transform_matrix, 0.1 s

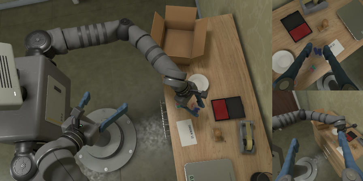R 343 -62 505, 37 73 -57, 92 -39 9, 124. L 676 -25 140, 39 -32 -86, -63 -77 0, 35. Camera 534 -283 1239, -11 32 -94, 99 -5 -14
right matrix: 0.155 0.916 0.371 0.343 0.560 -0.391 0.730 -0.062 0.814 0.095 -0.574 0.505; gripper: 0.124
left matrix: 0.667 -0.634 0.391 0.676 -0.546 -0.773 -0.322 -0.025 0.507 0.001 -0.862 0.140; gripper: 0.035

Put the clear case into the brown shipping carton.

right matrix: 0.155 0.915 0.371 0.343 0.561 -0.391 0.730 -0.062 0.813 0.095 -0.574 0.505
left matrix: 0.722 -0.557 0.411 0.668 -0.483 -0.830 -0.278 0.032 0.496 0.003 -0.868 0.191; gripper: 0.025
